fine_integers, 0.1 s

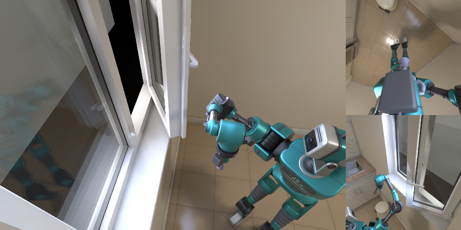R 390 -190 1276, 11 4 -99, 2 -100 -4, 40. Camera 706 -7 1964, -36 -54 -77, -81 58 -3
39014,-19013,127578,-30926,-204,-1759,4000

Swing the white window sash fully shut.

34805,-19117,129878,-30286,-335,-3666,4000
